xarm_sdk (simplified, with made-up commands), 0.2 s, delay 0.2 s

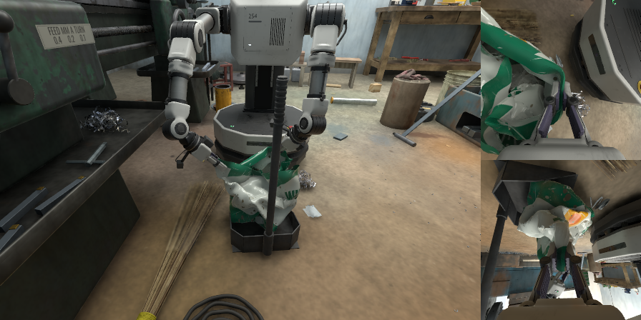R 581 -141 268, -25 61 -75, -93 -38 1, 12. L 467 64 280, -48 -46 -75, -87 34 35, 3. Camera 1303 -1 733, -85 -8 -52, -10 100 0
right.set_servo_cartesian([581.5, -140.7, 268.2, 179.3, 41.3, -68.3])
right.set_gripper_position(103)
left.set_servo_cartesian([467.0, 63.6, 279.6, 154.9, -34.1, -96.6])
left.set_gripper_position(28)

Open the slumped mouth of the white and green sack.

right.set_servo_cartesian([587.4, -148.7, 271.3, 179.5, 40.7, -68.4])
right.set_gripper_position(0)
left.set_servo_cartesian([465.4, 67.1, 281.8, 154.7, -33.9, -96.9])
left.set_gripper_position(0)
